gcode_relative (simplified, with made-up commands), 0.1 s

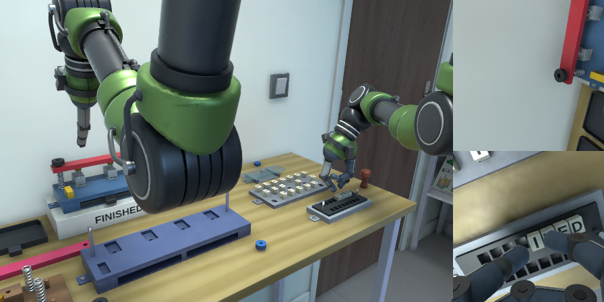R 406 -371 60, 2 -8 -100, -28 -96 8, 0, tips 0 -8 145, 12 22 147, -12 -22 98. L 636 221 303, 83 0 -55, -55 0 -83, 126, tips 0 75 145, 12 -74 147, -12 -74 147. Base. Camera -135 384 471, 77 -55 -34, -58 -82 2

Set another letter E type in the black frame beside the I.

T1 G91 G1 X4.8 Y1.6 Z-0.1 A-1.6 B-1.1 C7.4 S0.0
